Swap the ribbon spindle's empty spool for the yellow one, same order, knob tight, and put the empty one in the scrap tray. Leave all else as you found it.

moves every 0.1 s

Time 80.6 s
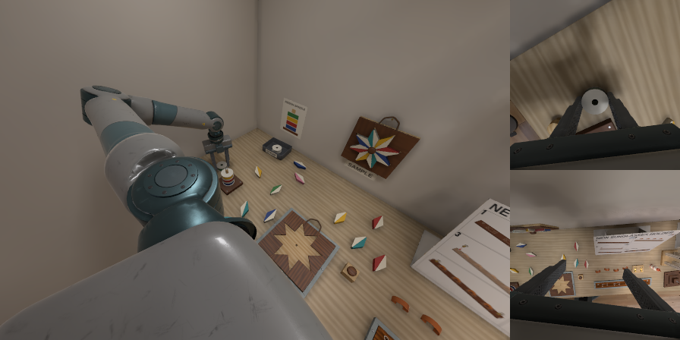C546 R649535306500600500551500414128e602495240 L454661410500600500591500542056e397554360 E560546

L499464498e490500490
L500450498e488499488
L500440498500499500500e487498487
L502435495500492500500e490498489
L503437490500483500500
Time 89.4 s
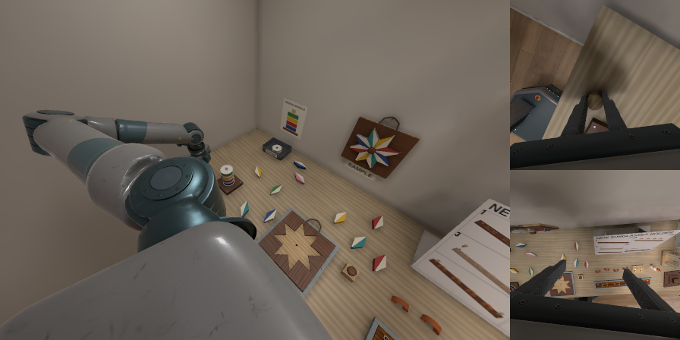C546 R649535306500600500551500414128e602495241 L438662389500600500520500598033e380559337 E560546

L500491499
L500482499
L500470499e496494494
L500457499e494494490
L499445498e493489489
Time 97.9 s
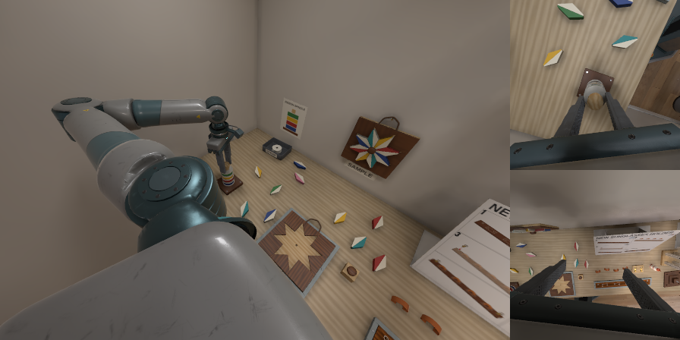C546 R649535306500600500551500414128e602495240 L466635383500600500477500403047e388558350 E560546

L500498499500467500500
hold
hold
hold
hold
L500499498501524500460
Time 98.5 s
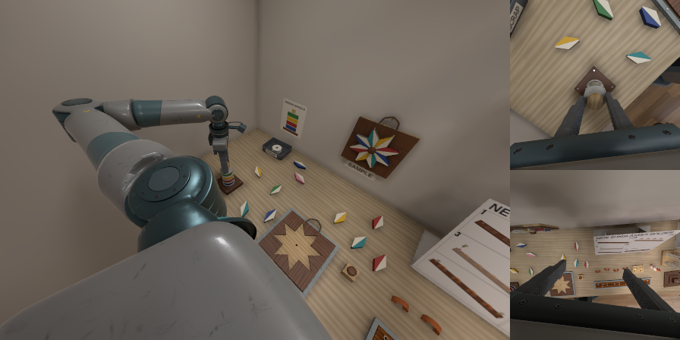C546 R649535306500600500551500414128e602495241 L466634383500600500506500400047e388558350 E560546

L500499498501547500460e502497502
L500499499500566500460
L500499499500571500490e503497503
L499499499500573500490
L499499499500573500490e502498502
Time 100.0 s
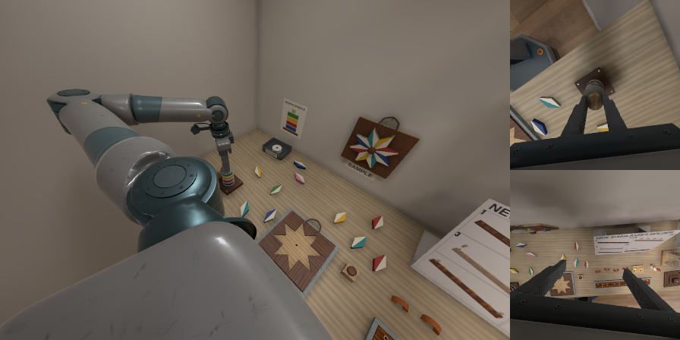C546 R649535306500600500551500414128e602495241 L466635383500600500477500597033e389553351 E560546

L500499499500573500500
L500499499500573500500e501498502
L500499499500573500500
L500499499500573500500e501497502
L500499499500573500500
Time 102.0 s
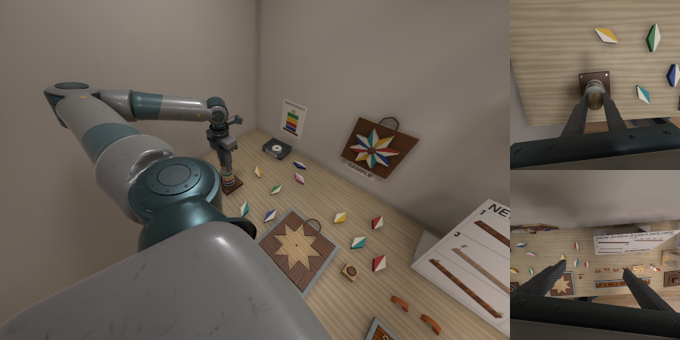C546 R649536306500600500551500414128e602495240 L466635383500600500574500432033e389549351 E560546

L499499499500427500500e499505500
L499499499500427500500
L499499498500427500500e499505500
L499499498500427500500
L500499498500427500500e500506501
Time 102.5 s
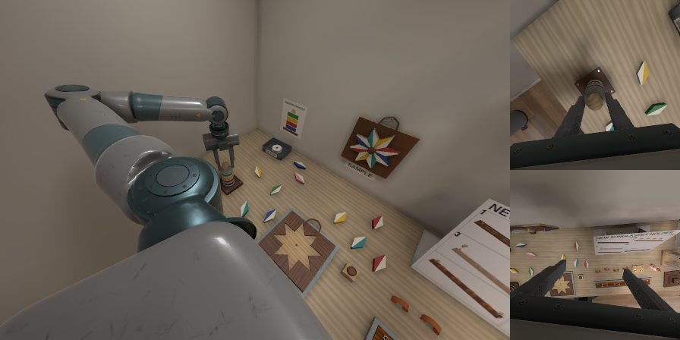C546 R649535306500600500551500414128e602495240 L466635383500600500591500541047e389551351 E560546

L500499499500427500500
L500499499501427500500e500505502
L500499499501427500500
L500499498501427500500e501506500
L500499498500427499500
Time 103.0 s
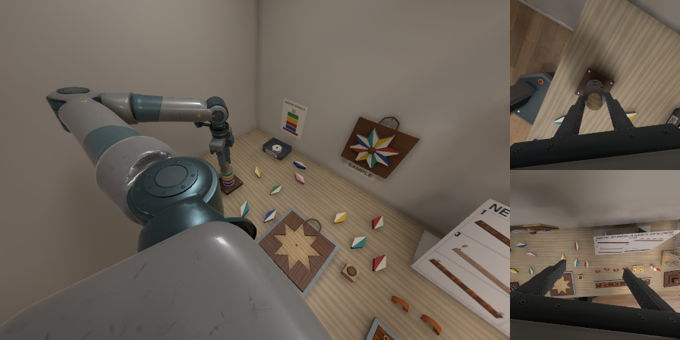C546 R649535306500600500551500414128e602495240 L466635383500600500507500600047e389552351 E560546

L499498498500427499500e500506499
L499498499500427500500
L499499499500427500500e501505501
L500499499500427500500
L500499499500427500500e500507500
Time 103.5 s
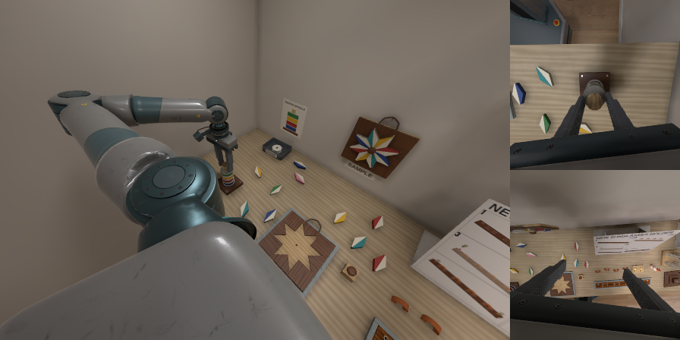C546 R649535306500600500551500414128e602495240 L466635383500600500416500555047e389554350 E560546

L500499499500427500500
L500499498501427500500e501505501
L500499498501427500500
L500499498500428500500e501505501
L500498499500427500500e501507501
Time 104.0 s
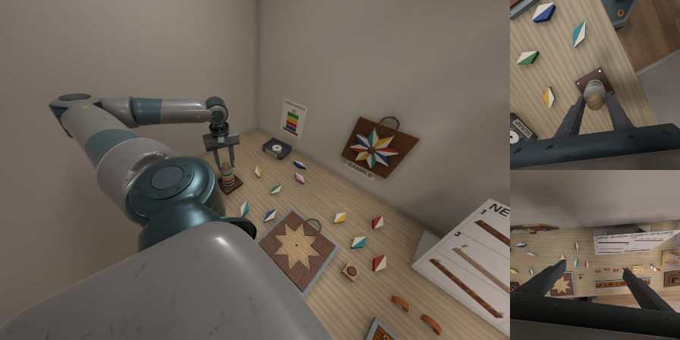C546 R649535306500600500551500414128e602495241 L466635383500600500407500462047e388556350 E560546

L499499499500427500500
L500499499500427500500e501506501
L499499499500428500500
L500498499500444500500
L500498499500467500500
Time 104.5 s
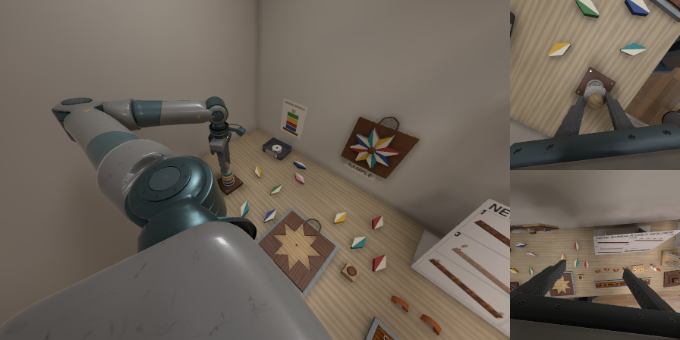C546 R649535306500600500551500414128e602495240 L466635383500600500487500401047e388558350 E560546

hold
hold
hold
hold
L499499498500524500460e501502501
L499499498500548500460
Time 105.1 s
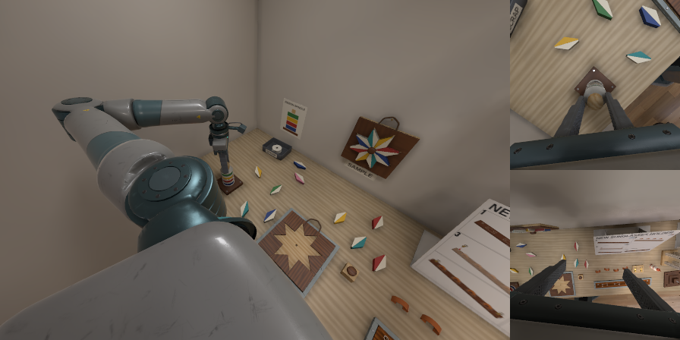C546 R649535306500600500551500414128e602495240 L466635383500600500501500400047e388558350 E560546

L499499499500566500460e500498501
L500499499500571500500
L500499499500572500500e501498502
L500499498501573500500
L500499498501573500461e502497502
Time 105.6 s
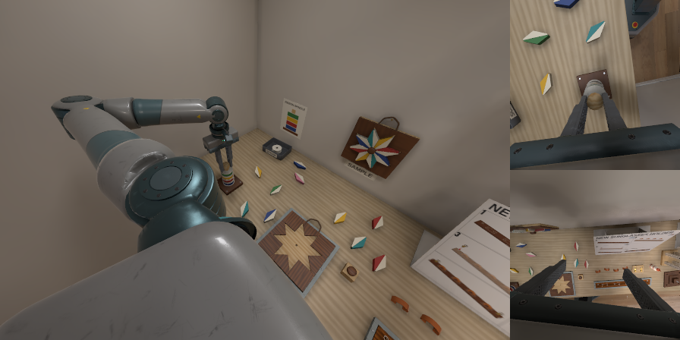C546 R649535306500600500551500414128e602495240 L466635383500600500416500446033e389557350 E560546

L500499499500573500500
L500499499500573500500e501496502
L500499499500573500500
L500499499500573500500e500497501
L499499499500573500500
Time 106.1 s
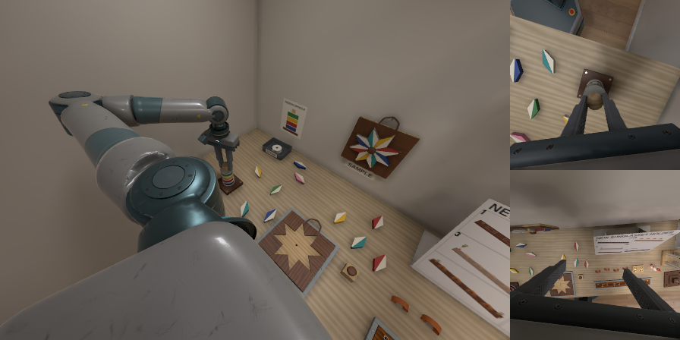C546 R649535306500600500551500414128e602495241 L466635383500600500412500547033e389554351 E560546

L499499499500573500500e501498501
L499499499500573500500
L499499499500573500500e501498501
L499499499500574500500
L499499499500574500500e502497502
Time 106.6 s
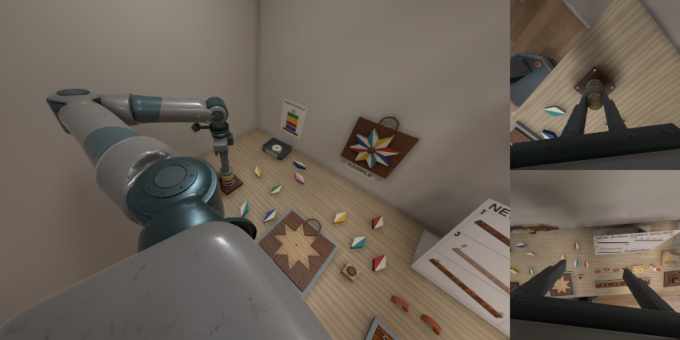C546 R649535306500600500551500414128e602495241 L466635383500600501488499599033e389553350 E560546

L499499499500573500500
L499499499500573500500e503498503
L499499499500573501500
L499499499500573501500e502498503
L499499499500573501500
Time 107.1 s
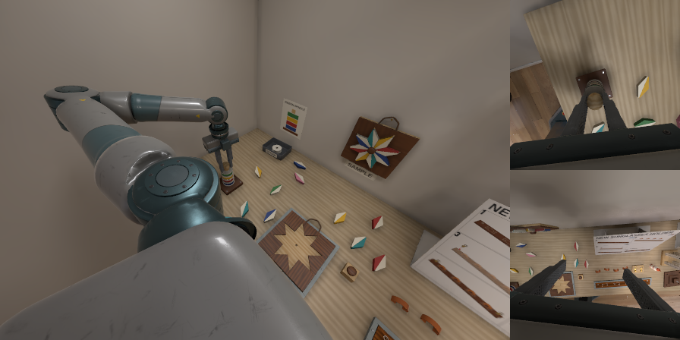C546 R649535307500600500551500414128e602495241 L466635383501600500587499549033e389551351 E560546

L499499499500573501500e502498503
L499499499500573501500
L499499499500573501500e503497504
L499499499501573501500
L500499499501573501500e502498503
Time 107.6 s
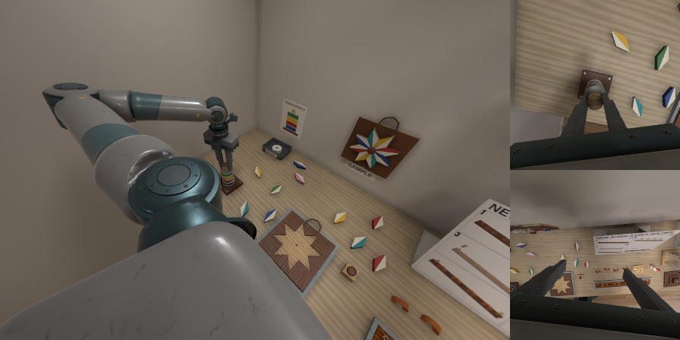C546 R649535306500600500551500414128e602495240 L466635383501600500585499447033e389549351 E560546

L500499499501556501500
L500499499501533501500
hold
hold
hold
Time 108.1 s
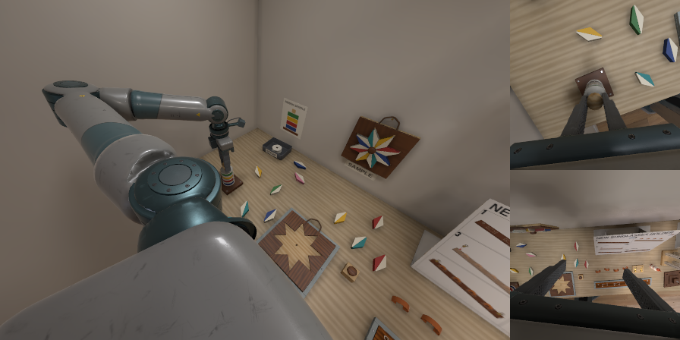C546 R649535306500600500551500414128e602495241 L466635383500600500549500413033e390548351 E560546

hold
L500499499501477500515
L500499499501453500500e502503502
L500499499501434500500
L499499499500428500500e501505501
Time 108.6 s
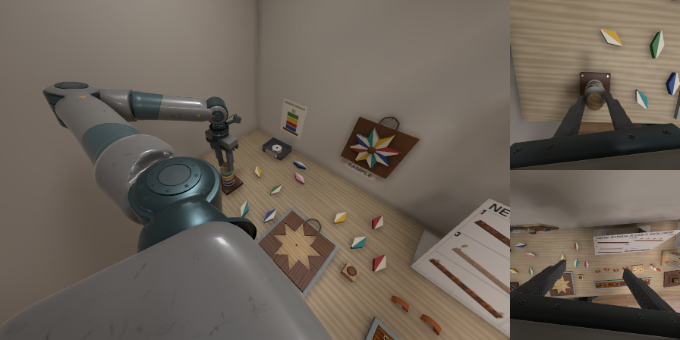C546 R649535306500600500551500414128e602495240 L467635383500600500586500449048e389549351 E560546

L499499499500427500500
L499499499500427500500e500506501
L500499499500427500500
L500499499500427500500e500506501
L499499499500427500500
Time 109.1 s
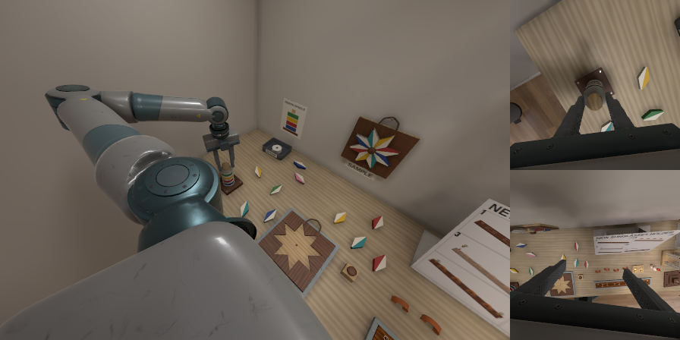C546 R649535306500600500551500414128e602495240 L466635383500600500586500551048e389551351 E560546

L499498498500427500500e500506501
L499498498500427500500
L500499498501427500500e500507499
L500499499501427500500
L500499499501427500500
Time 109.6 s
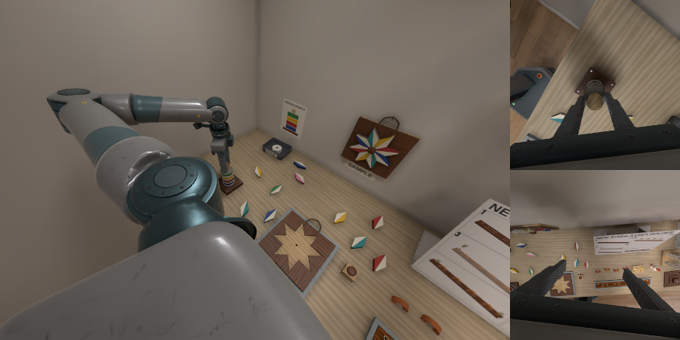C546 R649535306500600500551500414128e602495240 L466635383500600500508500600048e389553351 E560546

L500499499500427500500e501504501
L500499499500427500500
L500499499500427499500e501507500
L500499498501427500500
L499499498501427500500e499506499
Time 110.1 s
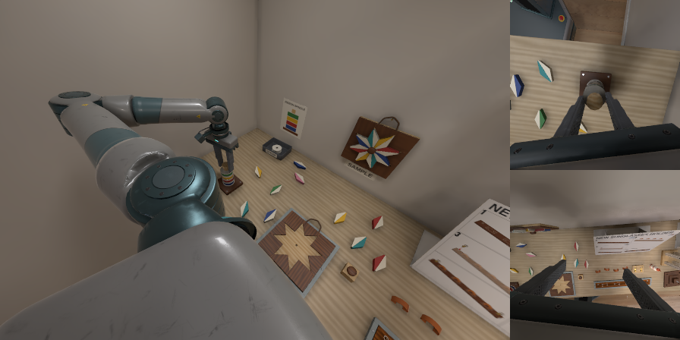C546 R649535306500600500551500414128e602495240 L466635383500600500411500546048e389554350 E560546

L500499498500427500500
L500498499500427500500e499505500
L500498499500427500500
L500499499500427500500e501506501
L499499499500427500500
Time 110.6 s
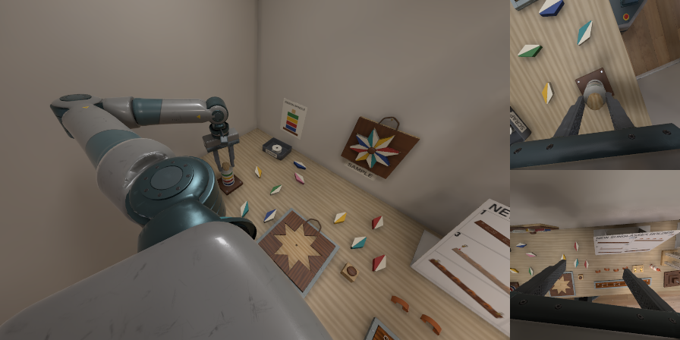C546 R649535306500600500551500414128e602495240 L466635383500600500417500444048e389556350 E560546

L499499499500427500500e502507501
L499499499500427500500
L500499498500427500500e502508501
L500499498501444500500
L500498499501467500500
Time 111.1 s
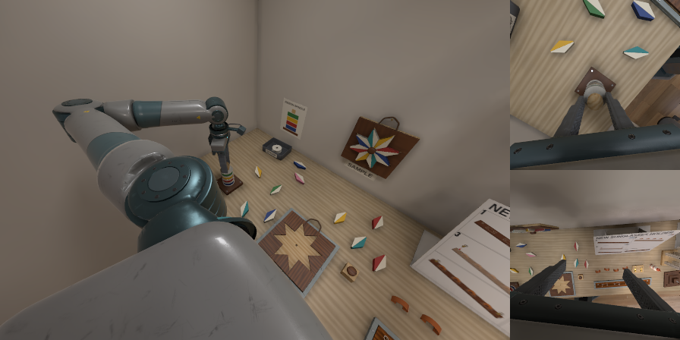C546 R649535306500600500551500414128e602495240 L466635383500600500500500400048e388558349 E560546

hold
L499499499
hold
hold
hold
L500499498500523500460
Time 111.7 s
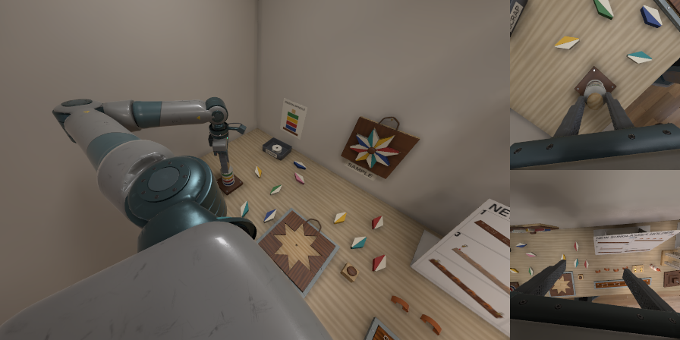C546 R649535306500600500551500414128e602495240 L466635383500600501506501400048e388559349 E560546

L500499498499547500460e503495504
L500499499500566500467e504495504
L500499499500572500500
L500499499500573500500e502495503
L500499499500573500500e502496503
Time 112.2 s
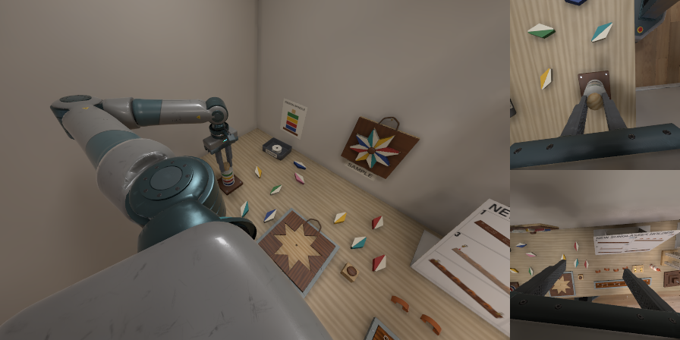C546 R649535306500600500551500414128e602495240 L466635383500600500422500437033e388556350 E560546

L500499499500573500500
L500499499500573500500e503498503
L500499499500573500500
L500499499500573500500e501497502
L500499498500573500500
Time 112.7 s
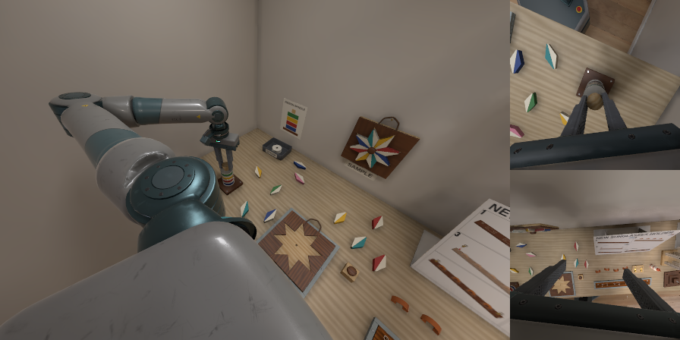C546 R649535306500600500551500414128e602495241 L466635383500600500407500537033e389555350 E560546

L499499499500573500500e503497503
L499499499500573500500
L499499499500573500500e502498502
L499499499500573500500
L499499499500573500500e502497502
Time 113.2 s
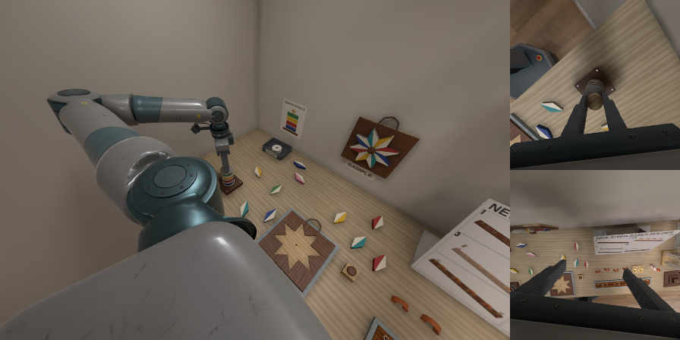C546 R649535306500600500551500414128e602495241 L466635383500600500488500599033e389553351 E560546

L499499499500573500500
L499499499500573500500e501497502
L499499499500574500500
L499499499500574500500e503498503
L499499499500573500500
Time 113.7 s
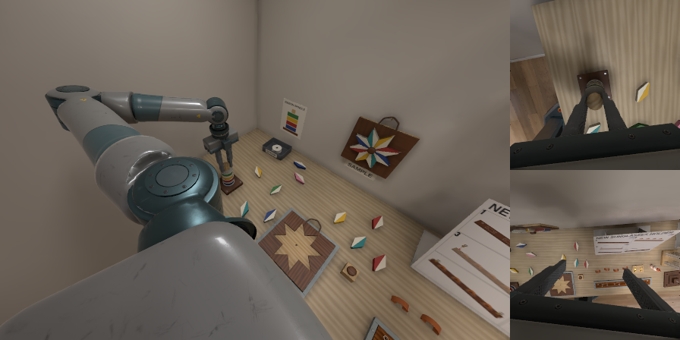C546 R649535307500600500551500414128e602495241 L466635383500600500582500558033e389551351 E560546

L499499499500573500500e502498502
L499499499500573500500
L499499499500573500500e502498502
L500499499500573500500
L500499499500573500500e501498502
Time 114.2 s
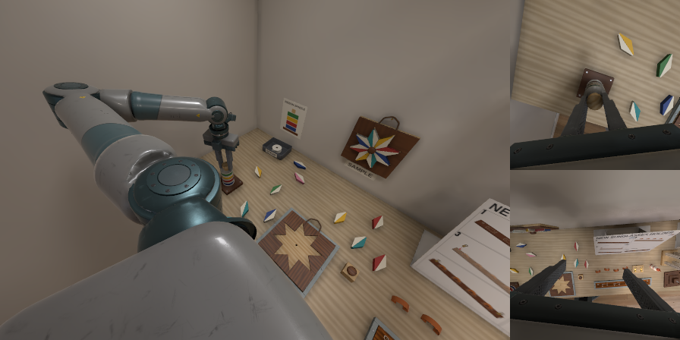C546 R649535307500600500551500414128e602495241 L466635383500600500590500457033e389549351 E560546

L500499499500572500500
L500499499500556500500
L500499499500533500500
hold
hold
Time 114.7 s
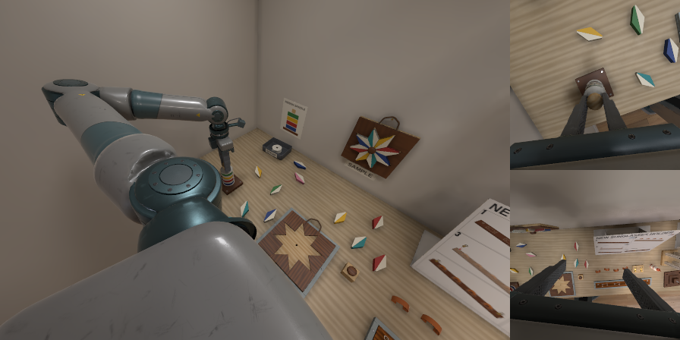C546 R649535306500600500551500414128e602495241 L466635383500600500549500413033e390548351 E560546

hold
hold
L500499499500477500514e500505501
L500499499501453500500
L500499499501434501500e501506502
L499499498500428501500
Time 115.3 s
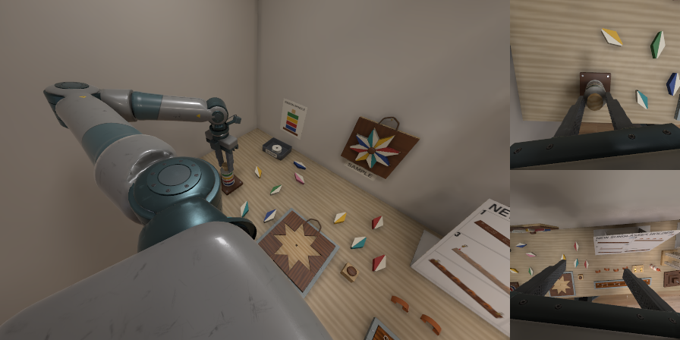C546 R649535306500600500551500414128e602495240 L466636383500600500586500449047e389549351 E560546

L499498498500427500500e501506501
L499498499500427500500
L500499499500427500500e500506501
L500499499500427500500
L500499499500427500500e499505501
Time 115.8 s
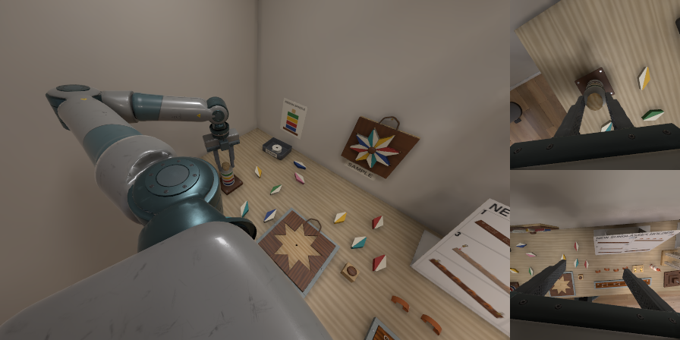C546 R649535306500600500551500414128e602495241 L466635383500600500586501551047e389551351 E560546

L500498499501427500500
L499499499501427500500e500504501
L499499498501427500500
L499499498500427500500e501506500
L500499498500427500500
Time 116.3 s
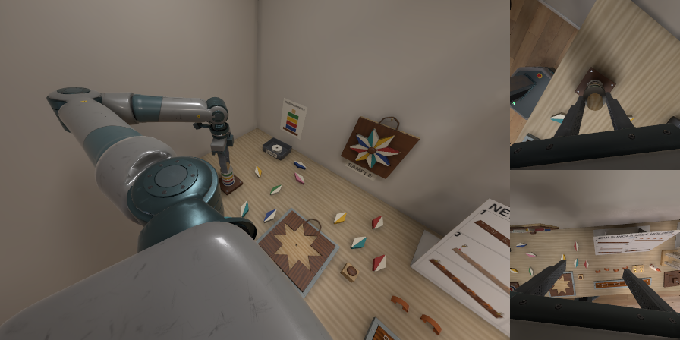C546 R649535306500600500551500414128e602495240 L466635383500600500497500600047e389552351 E560546

L500499499500427500500e500507500
L500499499501427500500
L500498499501427500500e500506500
L500498498501427500500
L500499498500427500500e500507500
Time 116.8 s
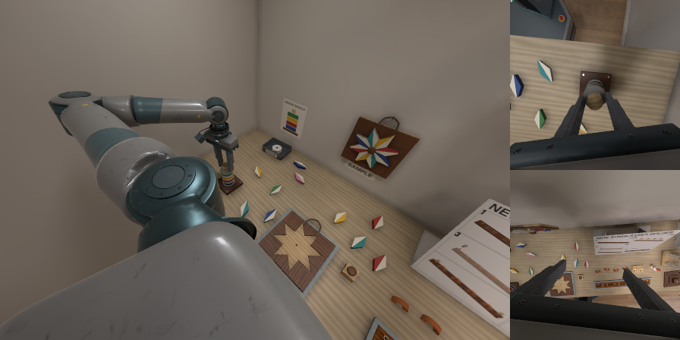C546 R649535306500600500551500414128e602495240 L466635383500600500411500545047e389554350 E560546

L500499499500427500500
L500499499500427500500e501506501
L500499499501427500500
L499499498501427500500e501507500
L499499498500427500500
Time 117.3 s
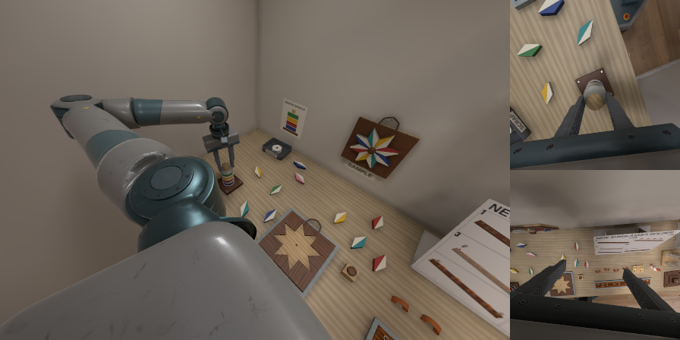C546 R649535306500600500551500414128e602495240 L466635383500600500417500444047e389556350 E560546

L499499499500427500500e501505501
L500499499500427500500
L500499499500428500500e501505501
L500498499500444500500
L500498499500467500500
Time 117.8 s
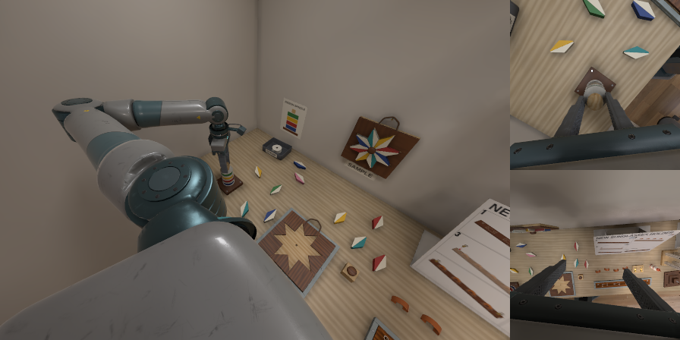C546 R649535306500600500551500414128e602495240 L466635383500600500495500400047e388558350 E560546

hold
hold
hold
hold
L499499498500524500460e501501501
L499499498500548500460
